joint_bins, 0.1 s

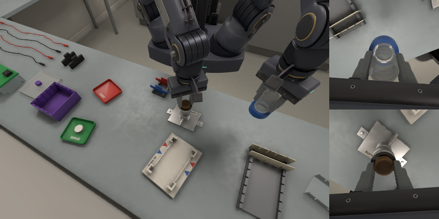R joints -39 47 -9 89 -12 56 9, 450 31 111, -1 0 -100, 51 -86 0, 33. L joints -44 29 -59 98 5 62 126, 447 258 186, 0 0 -100, -66 -75 0, 40. Torso joints 527. Base. Camera 772 76 579, -50 -19 -85, -28 96 -6

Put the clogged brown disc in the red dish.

129 120 125 133 128 130 130 62 128 128 128 128 128 128 128 79 128 128 128 128
